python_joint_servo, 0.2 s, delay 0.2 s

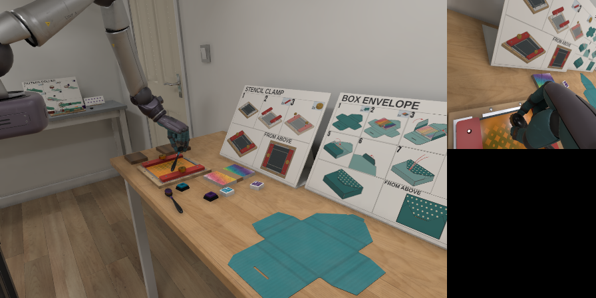R joints -9 63 13 99 80 -41 -32, 559 89 71, 2 3 -100, 75 -66 0, 8, tips 15 30 125, 15 61 126, 6 44 65, -10 42 58, -21 41 52. Torso joints 831. Base. Camera 119 -914 419, 50 80 -32, 83 -55 -8
arm.servo_j([-0.165, 1.104, 0.230, 1.723, 1.394, -0.709, -0.552])
arm.gripper.move(0.008)
arm.move_thumb(0.015, 0.030, 0.125)
arm.move_index(0.015, 0.061, 0.126)
arm.move_middle(0.006, 0.044, 0.065)
arm.move_ring(-0.010, 0.042, 0.058)
arm.move_little(-0.021, 0.041, 0.052)
torso.move(0.831)
base.move(0.000, 0.000, 0.000)

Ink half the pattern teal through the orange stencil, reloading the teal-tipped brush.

arm.servo_j([-0.181, 1.172, 0.197, 1.707, 1.257, -0.681, -0.382])
arm.gripper.move(0.000)
arm.move_thumb(0.016, 0.040, 0.122)
arm.move_index(0.017, 0.051, 0.123)
arm.move_middle(0.006, 0.044, 0.064)
arm.move_ring(-0.010, 0.042, 0.057)
arm.move_little(-0.021, 0.040, 0.053)
